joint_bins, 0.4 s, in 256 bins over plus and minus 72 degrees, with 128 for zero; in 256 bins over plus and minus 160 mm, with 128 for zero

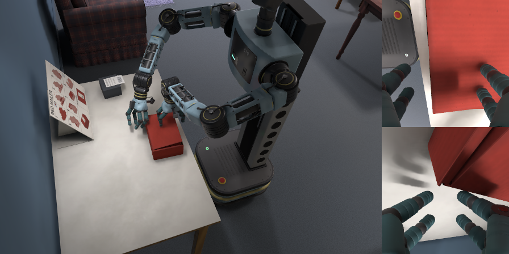R joints 78 32 -112 79 86 -29 -65, 570 -81 706, 32 41 -86, -47 85 24, 30, tips 19 -23 131, 19 23 131, -19 23 131, -19 -23 131. L joints 74 9 -100 88 75 -78 -102, 408 -36 740, 0 0 -100, 100 -6 0, 90, tips 19 53 131, 19 -53 131, -19 -53 131, -19 53 131. Torso joints 623. Base. Camera 675 832 1839, -24 -57 -79, -94 33 5

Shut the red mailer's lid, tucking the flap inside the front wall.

128 128 128 128 128 128 128 69 128 128 128 128 128 128 128 128 128 128 128 128 130 130 127 137 128 127 135 206 128 128 128 128 128 128 128 128 128 128 128 128 128 128 128 128
